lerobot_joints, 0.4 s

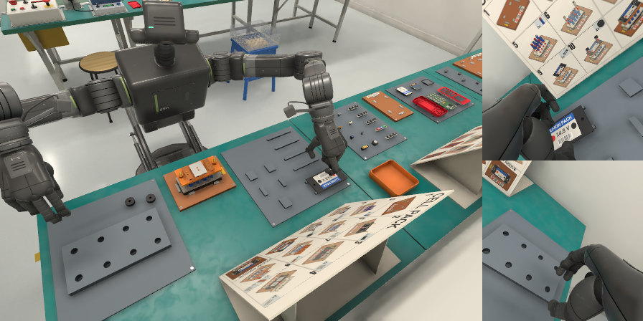R joints 143 74 -84 105 89 -91 30, 524 -381 147, 0 0 -100, 100 0 0, 38, tips 15 20 125, 24 74 125, 6 73 125, -10 40 66, -21 39 59. L joints 126 48 -85 90 76 -78 42, 667 253 69, 0 -1 -100, -100 0 0, 31, tips 16 -15 107, 16 -79 107, 6 -44 75, -10 -40 66, -21 -39 60. Torso joints 73. Base. Camera 960 -217 639, -55 37 -75, 50 86 5
{"right_j1.pos": 142.5, "right_j2.pos": 74.1, "right_j3.pos": -83.6, "right_j4.pos": 104.7, "right_j5.pos": 88.7, "right_j6.pos": -91.0, "right_j7.pos": 30.4, "right_grip.pos": 40, "right_thumb_x.pos": 14.8, "right_thumb_y.pos": 20.3, "right_thumb_z.pos": 124.5, "right_index_x.pos": 23.6, "right_index_y.pos": 73.6, "right_index_z.pos": 125.3, "right_middle_x.pos": 6.3, "right_middle_y.pos": 73.4, "right_middle_z.pos": 125.0, "right_ring_x.pos": -9.9, "right_ring_y.pos": 39.9, "right_ring_z.pos": 66.4, "right_little_x.pos": -21.5, "right_little_y.pos": 39.1, "right_little_z.pos": 59.4, "left_j1.pos": 126.1, "left_j2.pos": 48.3, "left_j3.pos": -84.9, "left_j4.pos": 89.7, "left_j5.pos": 75.8, "left_j6.pos": -78.3, "left_j7.pos": 42.4, "left_grip.pos": 32, "left_thumb_x.pos": 15.6, "left_thumb_y.pos": -15.3, "left_thumb_z.pos": 107.3, "left_index_x.pos": 16.3, "left_index_y.pos": -78.9, "left_index_z.pos": 107.4, "left_middle_x.pos": 6.5, "left_middle_y.pos": -43.6, "left_middle_z.pos": 74.7, "left_ring_x.pos": -9.7, "left_ring_y.pos": -39.9, "left_ring_z.pos": 65.6, "left_little_x.pos": -21.1, "left_little_y.pos": -39.0, "left_little_z.pos": 59.7, "t1.pos": 73.3, "forward.pos": 0.0, "left.pos": 0.0, "turn_left.pos": 0.0}

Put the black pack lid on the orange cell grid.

{"right_j1.pos": 142.5, "right_j2.pos": 74.1, "right_j3.pos": -83.6, "right_j4.pos": 104.7, "right_j5.pos": 88.8, "right_j6.pos": -91.0, "right_j7.pos": 30.4, "right_grip.pos": 39, "right_thumb_x.pos": 15.0, "right_thumb_y.pos": 20.5, "right_thumb_z.pos": 124.0, "right_index_x.pos": 23.6, "right_index_y.pos": 73.7, "right_index_z.pos": 124.7, "right_middle_x.pos": 6.2, "right_middle_y.pos": 73.6, "right_middle_z.pos": 125.1, "right_ring_x.pos": -9.9, "right_ring_y.pos": 39.9, "right_ring_z.pos": 66.5, "right_little_x.pos": -21.3, "right_little_y.pos": 39.1, "right_little_z.pos": 59.2, "left_j1.pos": 122.8, "left_j2.pos": 49.9, "left_j3.pos": -84.8, "left_j4.pos": 85.0, "left_j5.pos": 74.8, "left_j6.pos": -74.3, "left_j7.pos": 36.6, "left_grip.pos": 32, "left_thumb_x.pos": 16.1, "left_thumb_y.pos": -15.0, "left_thumb_z.pos": 107.4, "left_index_x.pos": 16.3, "left_index_y.pos": -79.1, "left_index_z.pos": 107.5, "left_middle_x.pos": 6.5, "left_middle_y.pos": -43.6, "left_middle_z.pos": 74.6, "left_ring_x.pos": -9.8, "left_ring_y.pos": -39.9, "left_ring_z.pos": 65.6, "left_little_x.pos": -20.9, "left_little_y.pos": -39.0, "left_little_z.pos": 59.8, "t1.pos": 73.2, "forward.pos": 0.1, "left.pos": -0.1, "turn_left.pos": 0.0}
